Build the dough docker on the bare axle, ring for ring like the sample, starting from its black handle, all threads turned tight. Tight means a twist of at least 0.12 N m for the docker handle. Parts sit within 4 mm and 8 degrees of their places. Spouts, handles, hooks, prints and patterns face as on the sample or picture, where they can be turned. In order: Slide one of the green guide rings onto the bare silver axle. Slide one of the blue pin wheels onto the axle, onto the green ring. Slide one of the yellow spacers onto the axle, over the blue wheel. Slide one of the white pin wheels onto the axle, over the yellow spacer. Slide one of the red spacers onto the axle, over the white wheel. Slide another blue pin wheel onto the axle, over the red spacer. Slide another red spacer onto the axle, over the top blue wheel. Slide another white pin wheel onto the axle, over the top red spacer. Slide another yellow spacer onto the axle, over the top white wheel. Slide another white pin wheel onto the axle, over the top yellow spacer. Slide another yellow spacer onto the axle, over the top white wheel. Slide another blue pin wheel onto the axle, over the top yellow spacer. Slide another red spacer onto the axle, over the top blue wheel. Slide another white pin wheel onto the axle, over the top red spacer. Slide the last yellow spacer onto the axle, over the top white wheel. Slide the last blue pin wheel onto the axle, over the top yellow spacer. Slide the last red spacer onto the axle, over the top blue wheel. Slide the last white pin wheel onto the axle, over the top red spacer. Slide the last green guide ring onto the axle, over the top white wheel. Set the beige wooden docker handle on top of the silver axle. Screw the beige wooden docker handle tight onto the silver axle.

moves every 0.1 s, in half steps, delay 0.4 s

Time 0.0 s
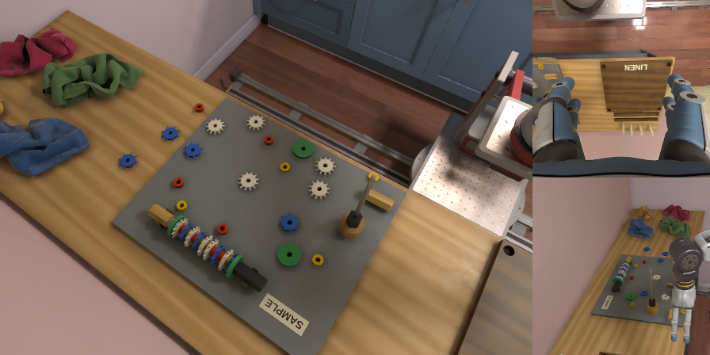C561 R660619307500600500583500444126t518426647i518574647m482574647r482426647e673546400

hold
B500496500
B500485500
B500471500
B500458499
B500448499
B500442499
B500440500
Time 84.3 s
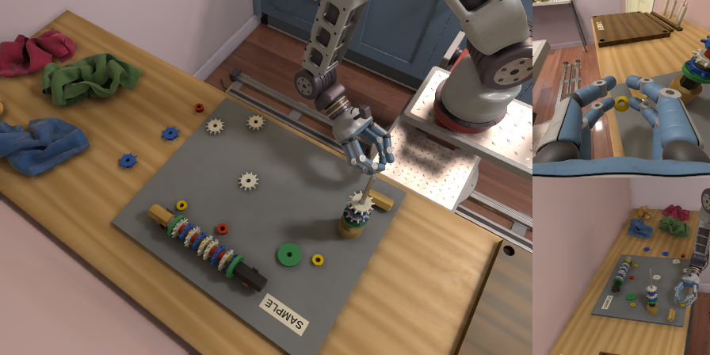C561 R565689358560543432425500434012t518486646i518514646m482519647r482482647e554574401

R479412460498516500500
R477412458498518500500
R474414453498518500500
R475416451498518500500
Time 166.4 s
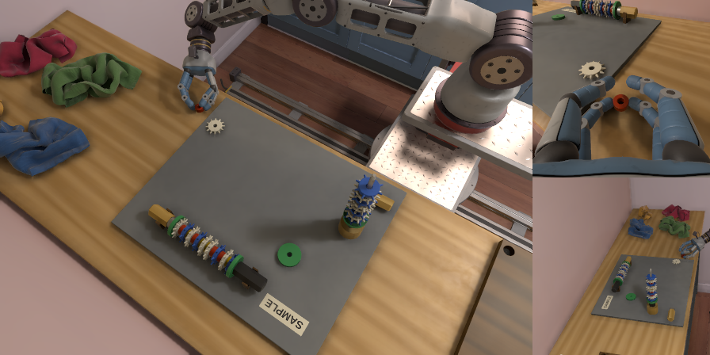C561 R447709419495542410400500506014t518484646i518515645m482518646r482481647e530642444

R508460494
R516444483500498500500
R536440463500496500500
R554446445500494500500
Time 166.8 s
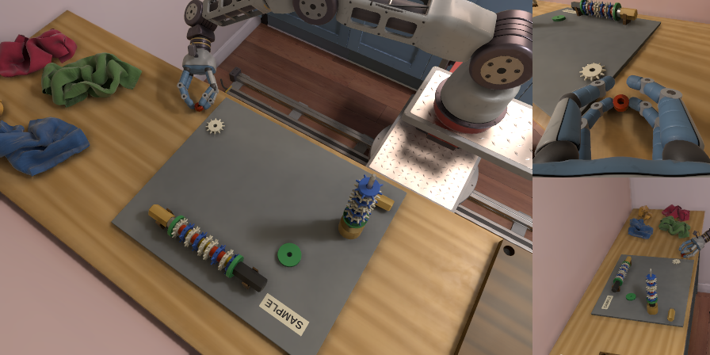C561 R447707419495542410400500506015t518484646i518515645m482518646r482481646e530640444

R564448437500492500500
R566450438500490500500
R567452436500490500500
R567452436500492498500
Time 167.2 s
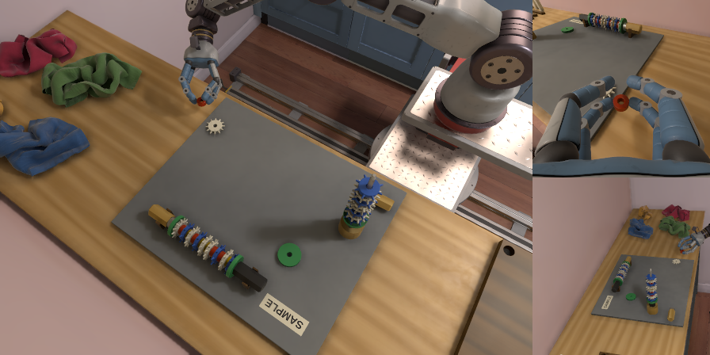C561 R453696413496542409400500504015t518484646i518516645m482518646r482481646e532625442

R567452436500492498500
R567452436500490500500
R565452435500490500500
R565450435500490500500
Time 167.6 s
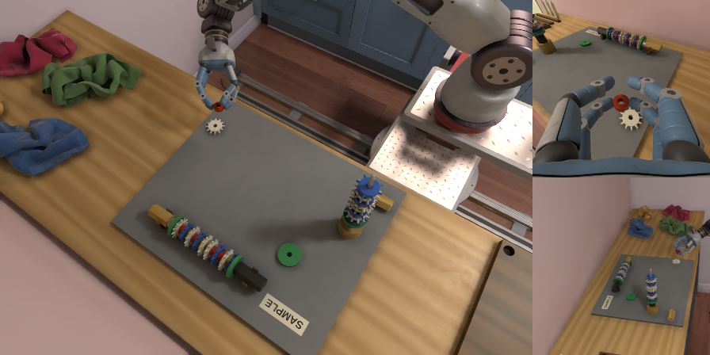C561 R468685399501542409400500498015t518484646i518516645m482518646r482481646e538603434

R567450436500492500500
R567452436500492498500
R567452436499490498500
R565452435498490500500
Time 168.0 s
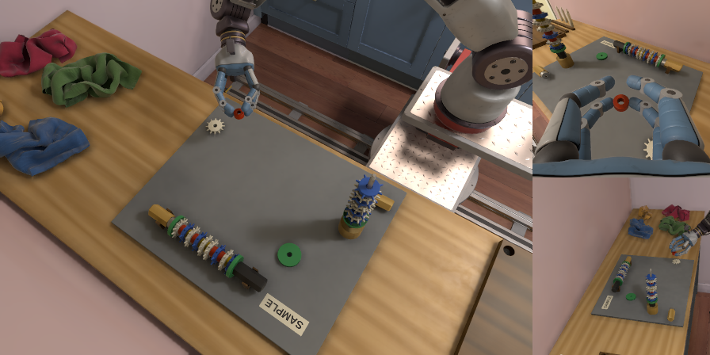C561 R485673383508543410400500491015t518484646i518516645m482518646r482481646e548582423

R567452436500492500500
R567452436500492500500
R567452436500492500500
R565452435500490500500
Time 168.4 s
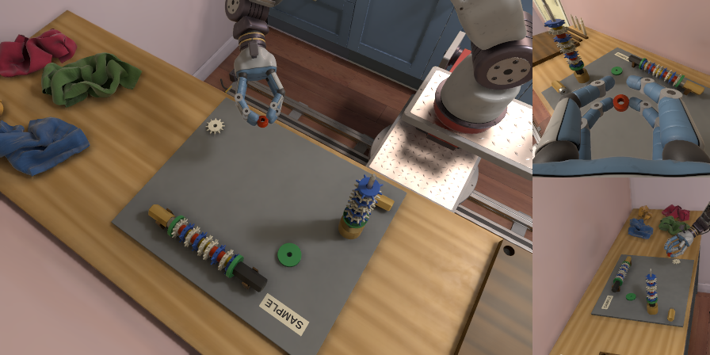C561 R498664371513542410401500486015t518484646i518516645m482518646r482481646e556573417

R567452436500490500500
R567454434499492498500
R569456434498492500500
R567458434500492500500
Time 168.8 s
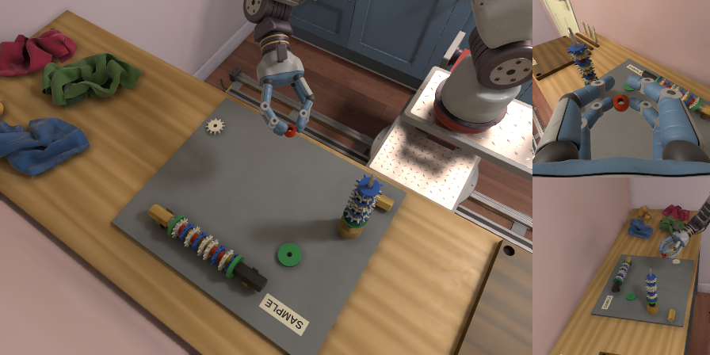C561 R513653357518543411402500480015t518484646i518516645m482518646r482481646e569562409

R569460434500490500500
R569464434498490500500
R562476439498492500500
R553486449500494500500
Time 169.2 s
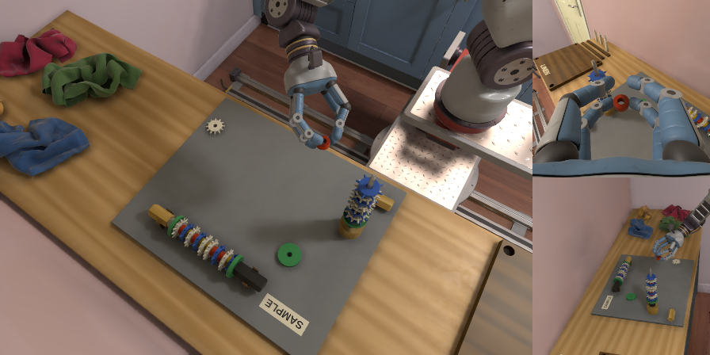C561 R528643343523543413403500474015t518484646i518516645m482518646r482481646e582554402

R538496464
R524500479500498500500
R509502490
hold
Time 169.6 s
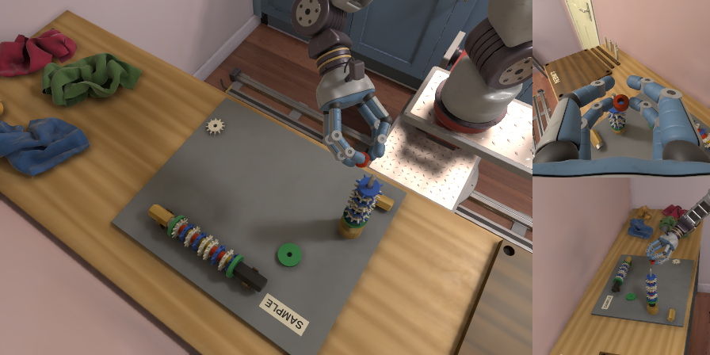C561 R542637329529542414405500468015t518484646i518516645m482518646r482481646e595549398

hold
hold
hold
hold
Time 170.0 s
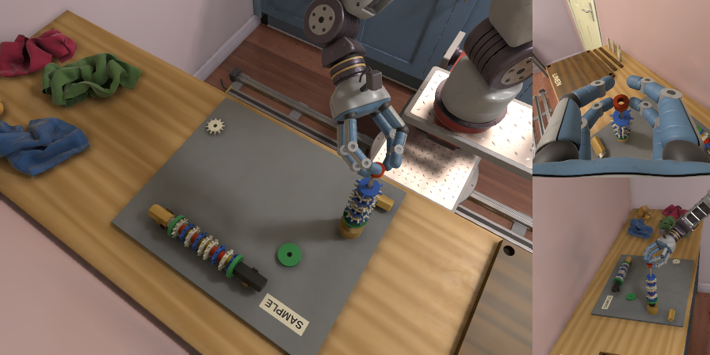C561 R547636325530543415406500467015t518484646i518516645m482518646r482481646e598548396

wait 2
R500502500
R500512500
R500522500
R500530500
R500534500
R500538500
R500540500
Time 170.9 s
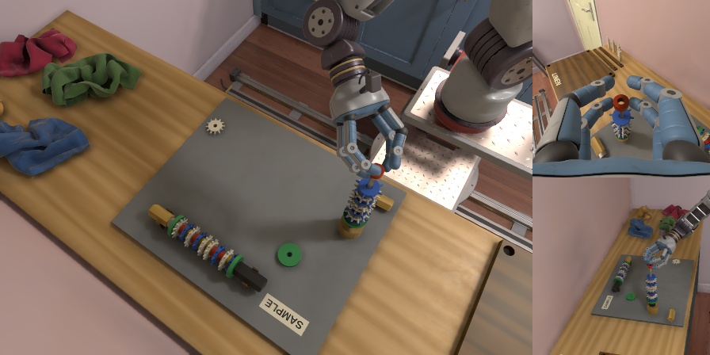C561 R547638325530543415406500467015t518484646i518516645m482518646r482481646e597548396

R500532500t500498500i500502500m500499499r500501499
R500522500t500494501i500506501m500503500r500497500
R500512500t500492501i500509501m500506500r500495500
Rr500495501
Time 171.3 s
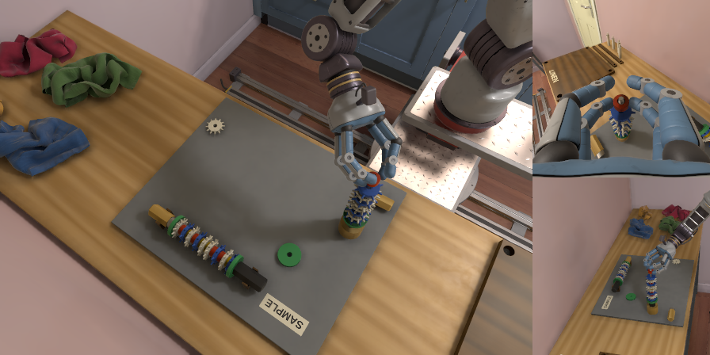C561 R547646325530543415406500467015t518484646i518516645m482518646r482481646e592550395

Rt500496500r500496500
Rr500498500
hold
hold
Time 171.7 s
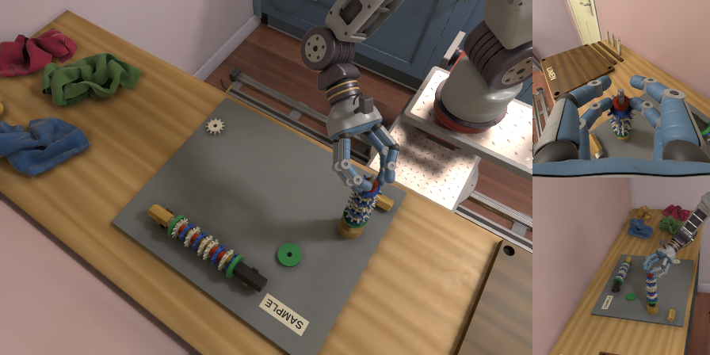C561 R547650325530543415406500467029t518477647i518523646m482523646r482477647e588552394

R495498511
R490496524
R483494543
R473498561500502500500t500498500i500502500m500502500r500498500
R453512569500506500500t500494500i500506500m500506500r500495500
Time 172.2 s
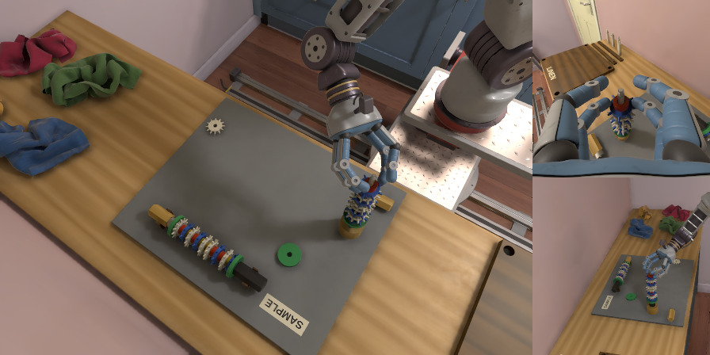C561 R547650325530543415406500467033t518475646i518525646m482524646r482475647e589552394

R438528569500510498500t500492500i500508500m500508500r500492500
R429540565500514498500
R428546561500516500500t500497500r500496500
R426548558500516502500
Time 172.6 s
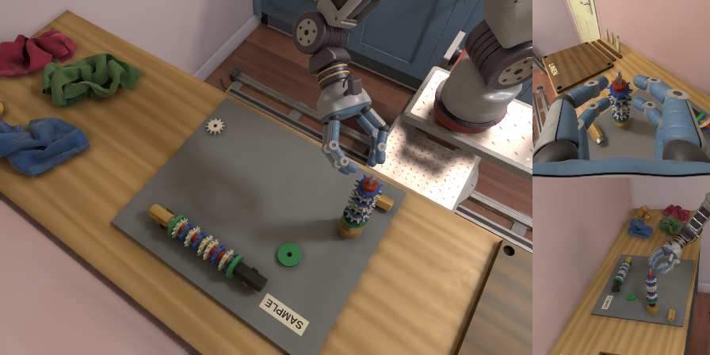C561 R542650336529543414405500468034t518474646i518525647m482525646r482474647e587552397

R426546560500514500500
R426546560500516500500
R426546558502516500500
R426546558502516500500
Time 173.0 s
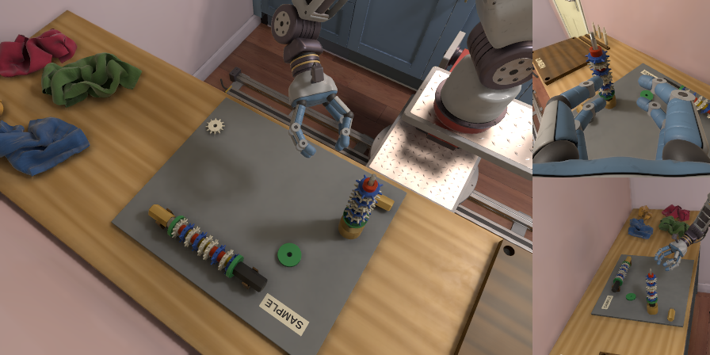C561 R524660351519542411402500479049t518467646i518532647m482532646r482468647e572559405

R426548558500516500500
R426546558500516500500
R426546558502516500500
R426546558501516502500
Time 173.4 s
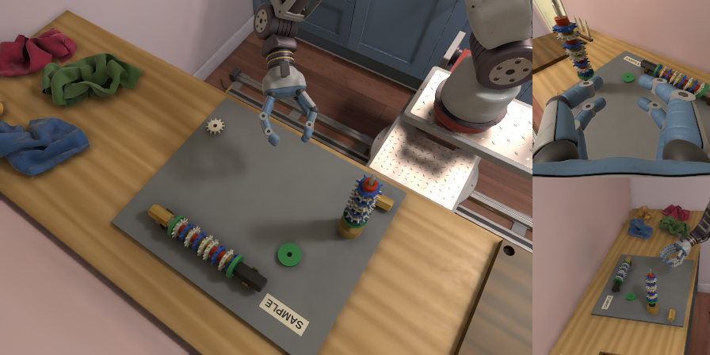C561 R507670364509542410400501491049t518467646i518533647m482532646r482468647e560569413

R426546558500516502500
R428546561500516500500
R428546559500516500500
R426546558500516500500
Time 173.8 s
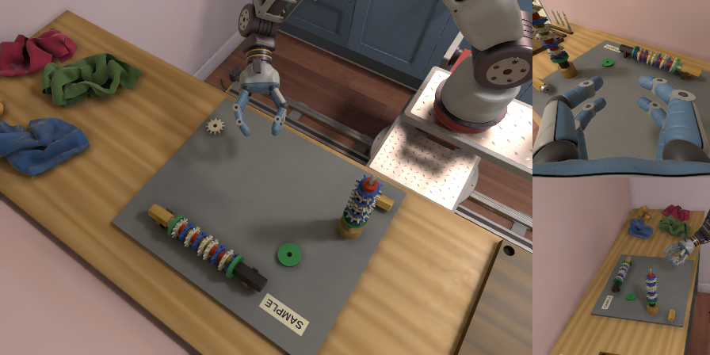C561 R491680377498543410400500502049t518467646i518533647m482532646r482468647e550580421

R429544557500516500500
R436540552500516500500
R447534543502512500500
R462524530502508500500
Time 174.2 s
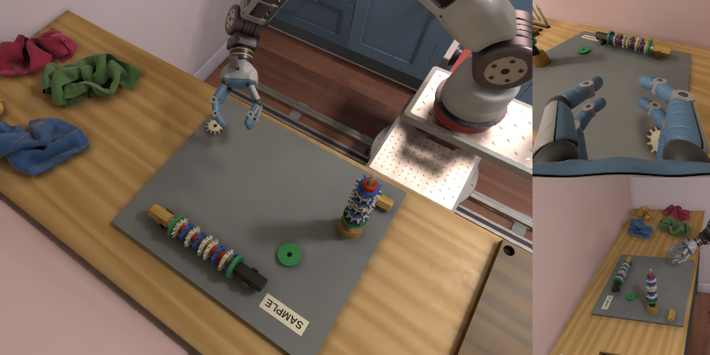C561 R476689388489542410401500512049t518467646i518533647m482532646r482468647e544589427

R477514517500506502500
R490506508
R498502501500502500500
R500500500
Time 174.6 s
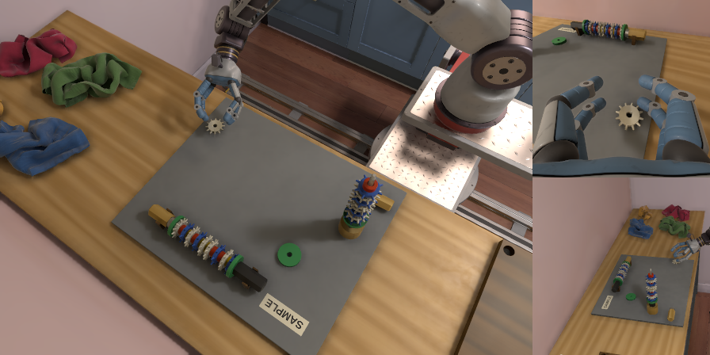C561 R463697399481543412402501521049t518467646i518533647m482532646r482468647e538602433

hold
hold
R500506498502500500500
R500516498504502499500
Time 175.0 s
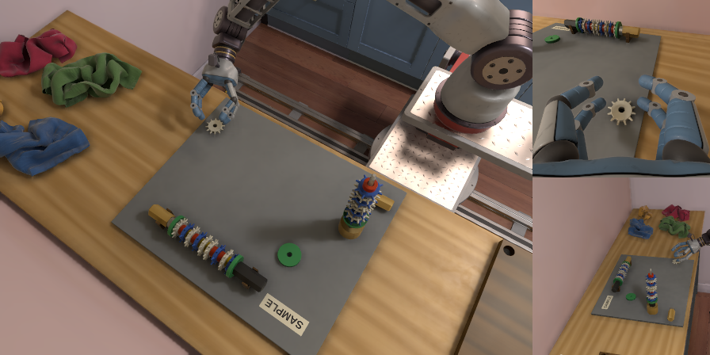C561 R461699401479542412403500523049t518467646i518533647m482532646r482468647e537604435

R500526498
R500530500502502499500
R498526500
R500518500502500500500
R500510500
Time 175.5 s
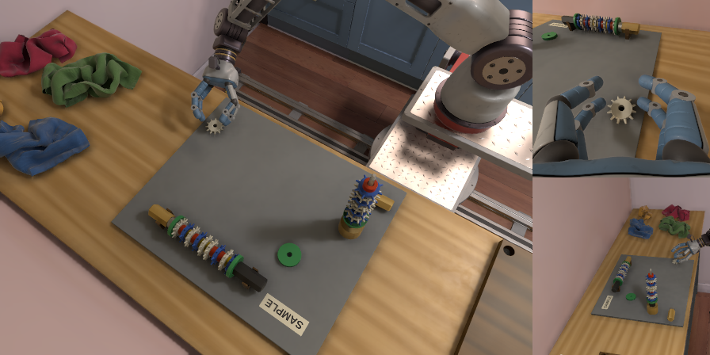C561 R461701400478544413403500524049t518467646i518533647m482532646r482468647e537605434

hold
hold
R500502500498500501500t500503500i500497500m500497500r500504500
R502502500493500502500t500507500i500493500m500493500r500507500
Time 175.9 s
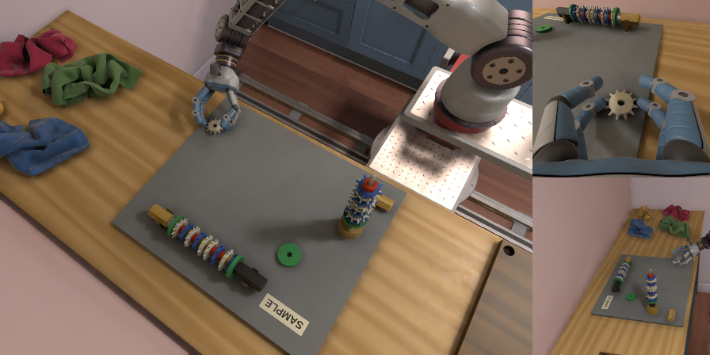C561 R461706400478545413403500525049t518467646i518533647m482532646r482468647e536608435

Rt500510500i500490500m500490500r500511500
Rm500496500r500509500
Rt500500499i500497499m500496499r500505499
Rt500500499i500497498m500493498r500508497
hold
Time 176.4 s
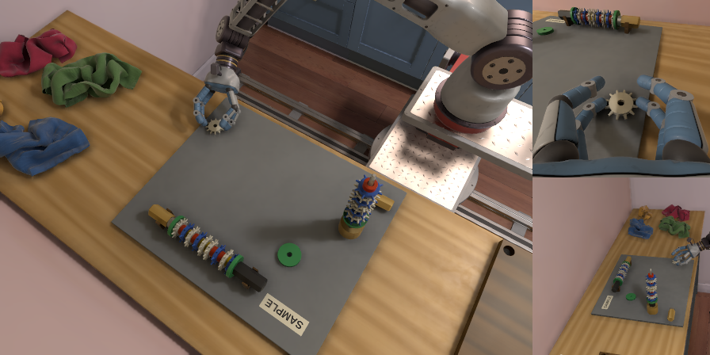C561 R461706401478542412403500525041t518472646i518529647m482530647r482469647e535609435

R500500500t500506499i500493498m500488497r500513497
R500498500
R500494500i500495500m500488498
R500486500
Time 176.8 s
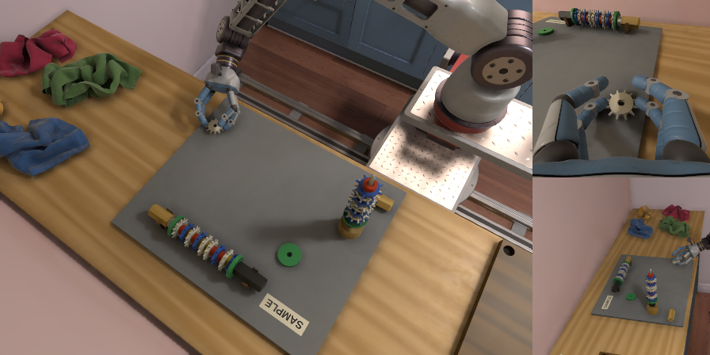C561 R461706400478542412403500525031t518475646i518523645m482529647r482471647e535609435

R500476498
R508458494500498500500
R518442484
R537436466500494500500
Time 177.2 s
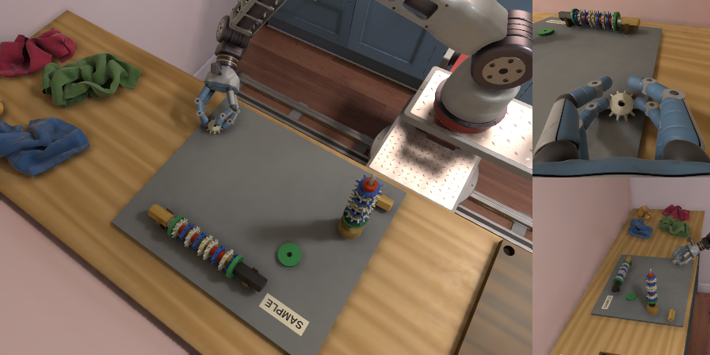C561 R461705400478542412403500525019t518481645i518517644m482527647r482473646e536608435

R553436449500490500500
R563438443500490500500
R565440442500490500500
R566442440500488500500
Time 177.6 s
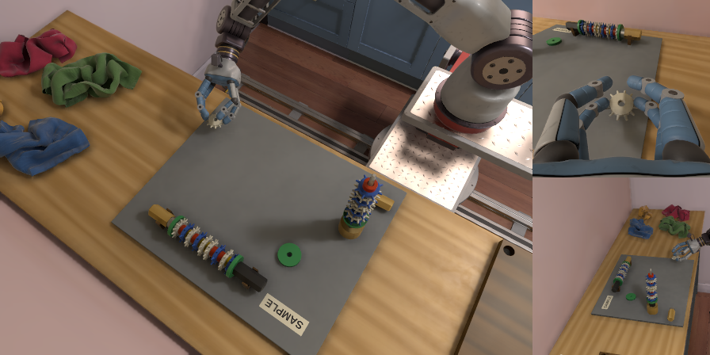C561 R464695398478542412403500524019t518481645i518516645m482527647r482473646e539601434

R565442442500488498500
R565442442500490498500
R565442442498490500500
R566442440498488500500
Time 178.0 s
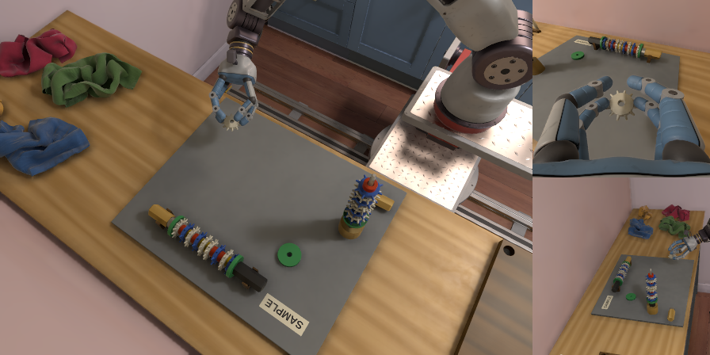C561 R478682385485543411401499516019t518481645i518516645m482527647r482473646e547585426

R566442440500488500500
R566440440500488500500
R565440442500490500500
R567442442500490500500
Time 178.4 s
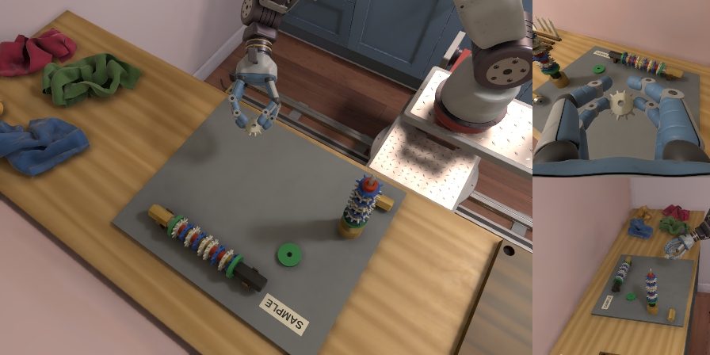C561 R493669373492542410400500509019t518481645i518516645m482527647r482473646e557572418

R568442440498488500500
R566444438498488500500
R568446438500488500500
R570450439500488498500
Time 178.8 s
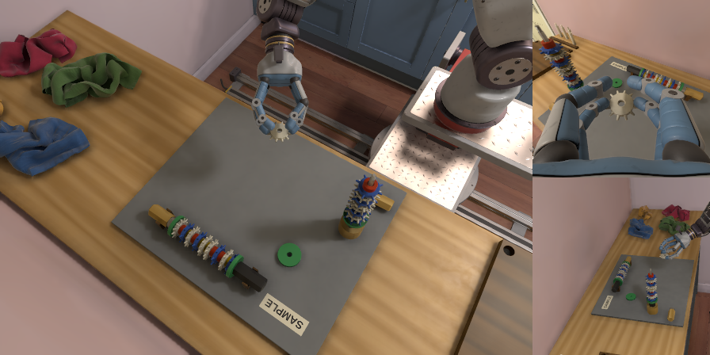C561 R507656359499543410400500501019t518481645i518516645m482527647r482473646e571561410

R571454437499490498500
R571460435498490500500
R573468435500488500500
R568482440500490500500
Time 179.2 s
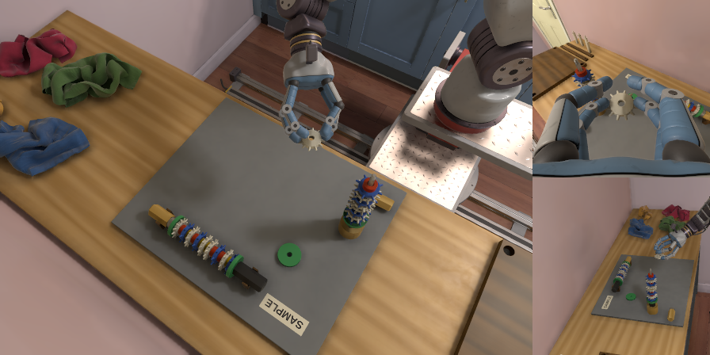C561 R523644346506543410400500493019t518481645i518516645m482527647r482473646e586552404

R558492448500492500500
R539500464498494500500
R524504479498496500500
R511502490
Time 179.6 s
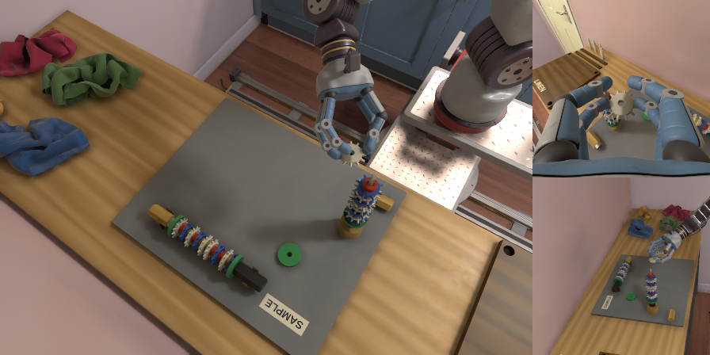C561 R539636332514543411401500485019t518481645i518516645m482527647r482473646e600547400

R503500497
hold
hold
hold
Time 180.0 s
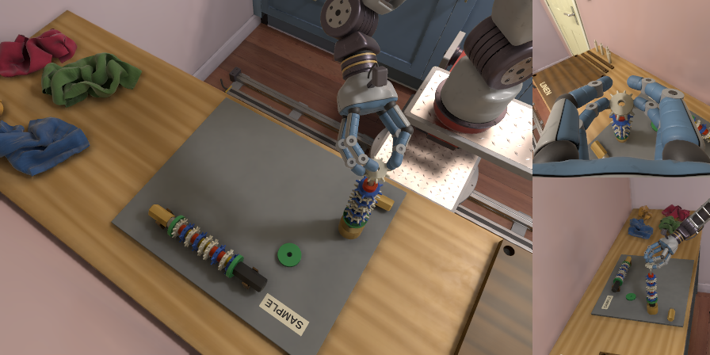C561 R547636325517542411402500481019t518481645i518516645m482527647r482473646e605546398

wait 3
R500502500
R500510500
R502518500
R502524500
R500526500
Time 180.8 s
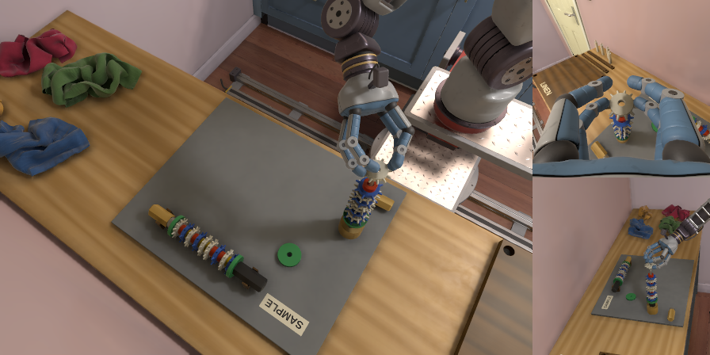C561 R547636325517542411402500481019t518481645i518516645m482527647r482473646e605546398

R498528500
R500526500r500510498
R500524500t500496501i500505501m500494498r500505499
R500520500t500488502i500514502m500503500r500497500
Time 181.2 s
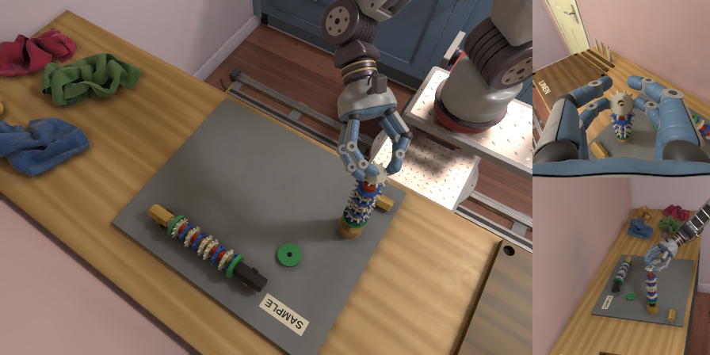C561 R547640325517542411402500481019t518481645i518516645m482527647r482473646e602547397

R500512500t500483502i500520502m500510500r500491500
Rt500486501i500517501m500511500r500489500
hold
Rm500504500r500496500
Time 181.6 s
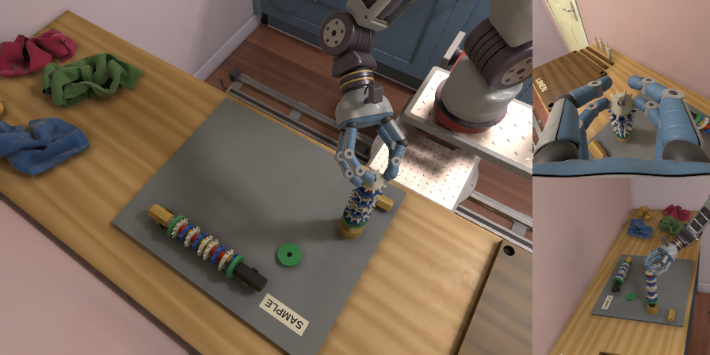C561 R547646325517542411402500481022t518479645i518518645m482527647r482473647e598548396

hold
hold
R498498510
R495496521
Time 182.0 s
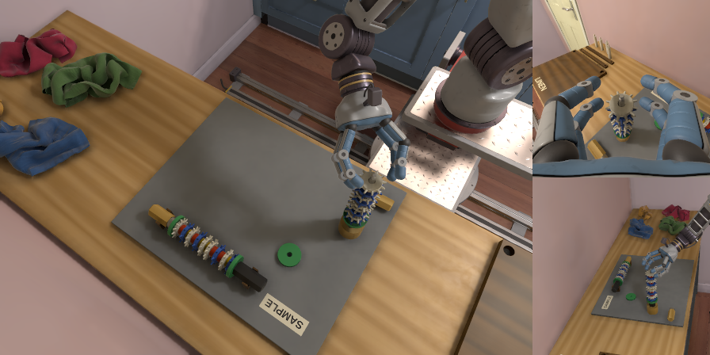C561 R547647325517542411402500481056t518464647i518536647m482537647r482463647e597548396

R490494541
R484498558t500498500i500502500m500501500r500499500
R463514559500498500500t500497500i500503500m500503500r500497500
R443536548502496500500
R432556519502494500500m500502500r500498500
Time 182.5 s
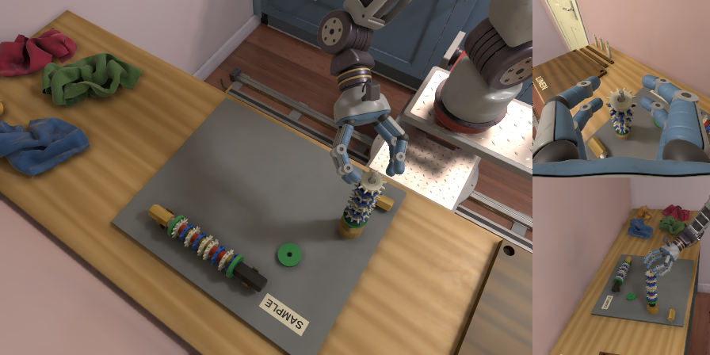C561 R546646328517542411402500481057t518463647i518537646m482537647r482463647e597548397

R432566490500494500500
R437574472500494500500
R442574466500496500500
R446576458500496500500
